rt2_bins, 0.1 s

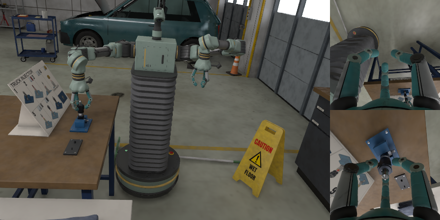R 604 -371 117, -1 0 -100, 81 58 0, 39, tips 0 -28 147, 25 12 147, -22 15 147. L 417 271 224, 0 0 -100, 90 45 0, 33, tips 0 24 146, 21 -12 147, -22 -13 147. Base. Camera 1850 2 711, -90 5 -42, 2 100 8

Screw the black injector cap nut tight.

0 128 128 128 128 128 170 180 128 128 128 128 128 128 128 128 128 128 128 128 128 128 128 194 128 128 128 128 128 128 128 128 128 128 128 128
